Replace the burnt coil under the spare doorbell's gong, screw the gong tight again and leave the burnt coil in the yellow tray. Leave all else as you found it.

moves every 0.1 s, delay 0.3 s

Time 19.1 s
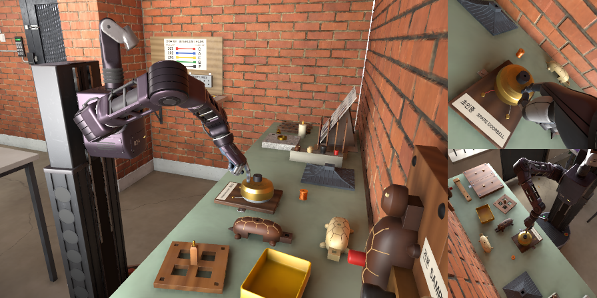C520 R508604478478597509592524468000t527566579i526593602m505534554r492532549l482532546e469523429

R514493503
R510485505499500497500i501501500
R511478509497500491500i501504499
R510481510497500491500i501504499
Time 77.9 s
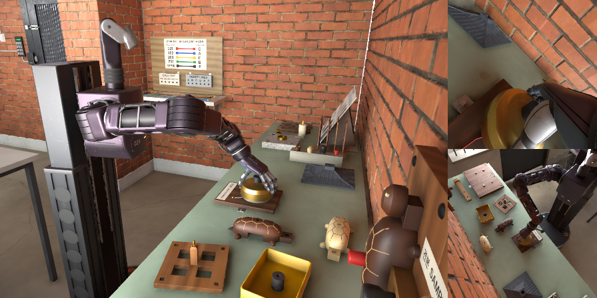C520 R528614481500600500594500465080t513481599i518597600m503597601r489594600l477585587e478543433

R498501501500516500500e505491521
R498502501500513500500
R498501501500511501500t497510503i499488504m501495501r501496501
R498501501500510501500
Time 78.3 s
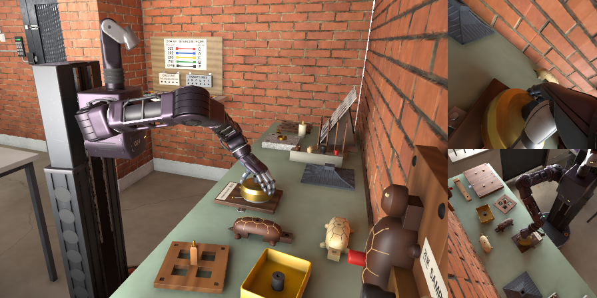C520 R528614481501600500583499444080t513481599i518597600m503597601r489594600l477585587e480538441

hold
hold
hold
R498501501500508500500e502496512
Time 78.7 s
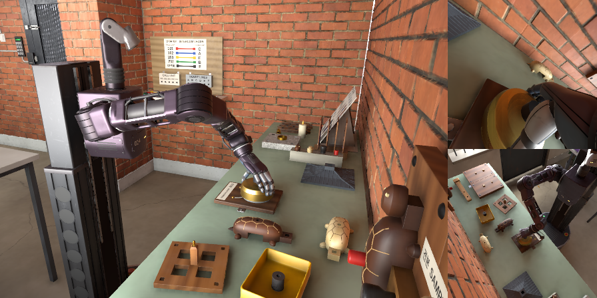C520 R528614481500600500574500432080t513481599i518597600m504597601r490594600l477586587e481537445

R498501501500515500500e503492521
R498501502499520500500e503492525
R498501502500520500500e503495524
R498501501500520500500e502495524
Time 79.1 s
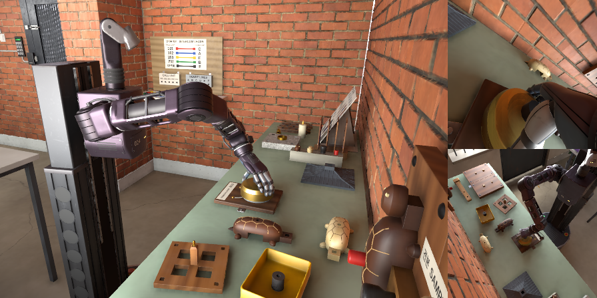C520 R528614481500600500569500428080t513481599i518597600m504597601r490594600l477586587e481537446

R498501501500519500500e502496523
R498501502500516500500
R498501502500513500500
R498501502500511501500
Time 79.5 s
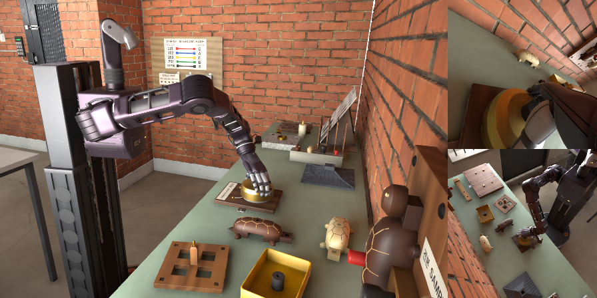C520 R528614481500600500548500412080t513481599i519597600m504597601r490594600l477586587e482534455

R498501502500510501500t498509502r501495502e501503509
R498501502500506500500
hold
Rr501494502
